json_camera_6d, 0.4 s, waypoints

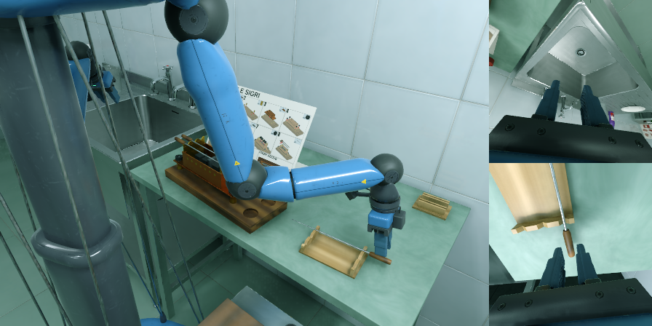R 355 216 889, 14 90 42, 59 -42 69, 22. L -472 -228 1222, 7 41 91, -99 -6 11, 36. Base. Camera 704, 0 -86 -51
{"right": {"position": [0.355, 0.216, 0.889], "rotation": [-0.797, -0.150, 0.586, 0.588, -0.416, 0.694], "gripper": 0.022}, "left": {"position": [-0.472, -0.228, 1.222], "rotation": [-0.103, 0.911, -0.400, -0.992, -0.065, 0.108], "gripper": 0.036}, "base": [0.000, 0.000, 0.000]}

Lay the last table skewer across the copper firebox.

{"right": {"position": [0.355, 0.247, 0.907], "rotation": [-0.798, -0.148, 0.585, 0.587, -0.415, 0.695], "gripper": 0.000}, "left": {"position": [-0.472, -0.228, 1.223], "rotation": [-0.105, 0.913, -0.395, -0.991, -0.065, 0.113], "gripper": 0.036}, "base": [0.000, 0.000, 0.000]}
